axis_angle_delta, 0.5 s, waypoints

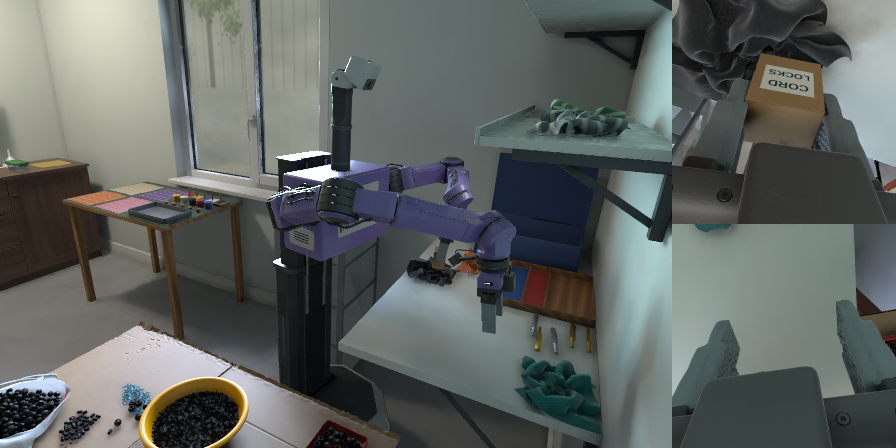R 621 -113 143, 14 3 -99, 20 -98 0, 75. L 311 235 103, -18 4 -98, 38 -92 -10, 51. Base. Camera 887 -968 651, -62 71 -33, 75 67 2

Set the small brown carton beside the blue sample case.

right position: -0.1 0.1 0.0; rotation: -0.93 -0.34 0.16 0.1
left position: 1.0 2.8 3.5; rotation: -0.96 -0.21 0.21 6.1; gripper: 4.9
base: 0.0 0.0 0.0
